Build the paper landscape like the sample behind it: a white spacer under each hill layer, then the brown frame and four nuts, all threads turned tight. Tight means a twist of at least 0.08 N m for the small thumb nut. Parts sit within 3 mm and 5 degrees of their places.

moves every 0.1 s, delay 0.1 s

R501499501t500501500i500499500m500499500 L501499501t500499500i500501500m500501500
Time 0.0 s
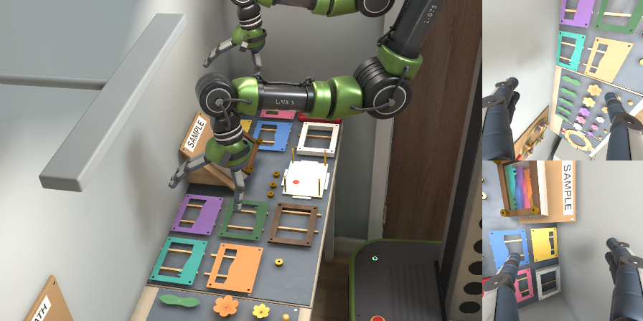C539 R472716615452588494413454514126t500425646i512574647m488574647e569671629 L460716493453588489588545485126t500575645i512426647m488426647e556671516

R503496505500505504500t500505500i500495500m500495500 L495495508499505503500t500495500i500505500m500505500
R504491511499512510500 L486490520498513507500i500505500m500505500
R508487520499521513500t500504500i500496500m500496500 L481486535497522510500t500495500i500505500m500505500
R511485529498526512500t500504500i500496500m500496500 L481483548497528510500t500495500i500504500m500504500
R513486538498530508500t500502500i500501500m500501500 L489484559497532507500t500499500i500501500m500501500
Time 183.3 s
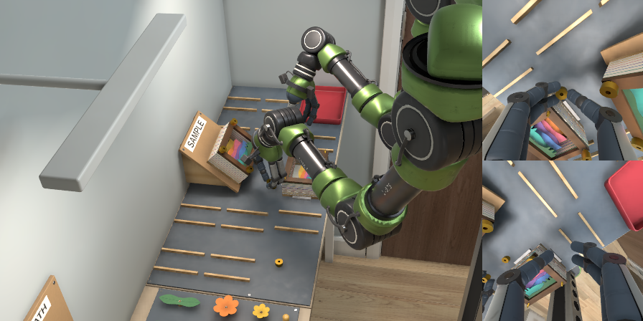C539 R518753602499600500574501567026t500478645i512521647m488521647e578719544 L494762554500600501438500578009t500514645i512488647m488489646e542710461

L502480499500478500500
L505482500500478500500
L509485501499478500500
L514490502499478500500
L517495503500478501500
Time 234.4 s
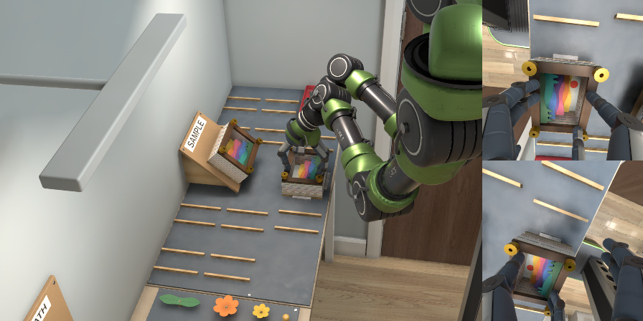C539 R529760586500600499598500522119t500432645i512568647m488567646e594719519 L517761562501600500402501522070t500545646i512457646m488458646e550706473

R493499499
R494499498
R494500498
R496500498
Rt500502501
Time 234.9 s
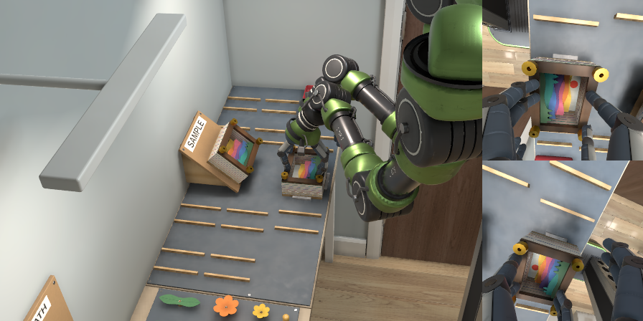C539 R526760585500600499598500522123t500427645i512568647m488567646e594719520 L517761562501600500402501522070t500544646i512457646m488458646e550705473

R500499498t500503501
Rt500503501
hold
hold
R500496499 L501498499
R501492498 L501493498
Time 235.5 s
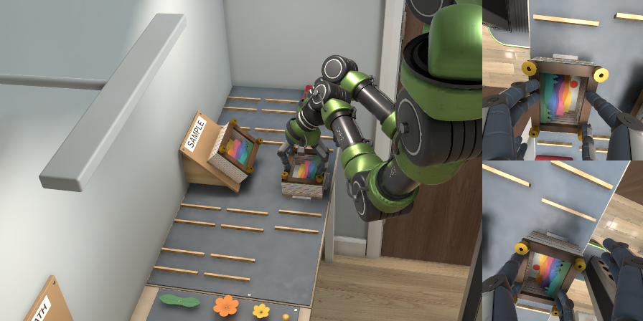C539 R526760585500600499598500521121t500430646i512568647m488567646e594719520 L517761562501600500402501522070t500544646i512457646m488458646e550706473

R501488497 L501486498500501501500t500502500i500497501m500497501
R501484497 L501479498501503501500t500513501i500487502m500486502
R500487497 L499481494501508501500t500523501i500479501m500478501
R500492498 L497487489500514500500t500522499i500479499m500478499
L496494484500519500500
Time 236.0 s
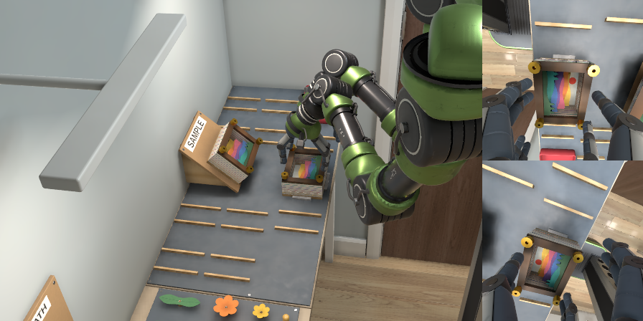C539 R526755584500600499598500521121t500430646i512568647m488567646e594719521 L517754561500600501404500528100t500559647i512442648m488443648e551706472

Rt500501500i500498500m500498500 L495498481500520500500t500506499
R499499497t500510500i500490500m500490500 L495500480501521501500m500497500
R498498493t500512500i500488500m500488500 L494500480501521501500
R496498489501505500500t500511500i500489500m500488500 L494500480501521501500i500499500m500499500
R495498487501511500500t500511500i500489500m500488500 L495500481500520500500
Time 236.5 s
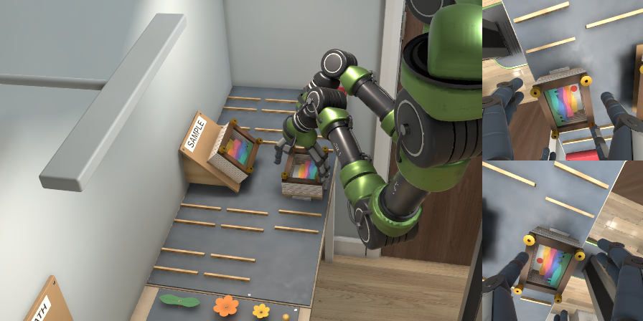C539 R525755583500600499598500521101t500440646i512558647m488558647e594719521 L514754553500600501418499557120t500569646i512433646m488432647e550712461

R495499486501517500500t500511500i500488500m500489500 L495500481500520500500
R494498486500519501500t500510500i500495500m500495500 L495500481500519500500
R494498486500520501500t500504500i500495500m500496500 L494500479500514500500
R494498487500520501500t500500499i500499500m500499500 L494500478
R495499488500518500500t500503500i500495500m500495500 L495500480
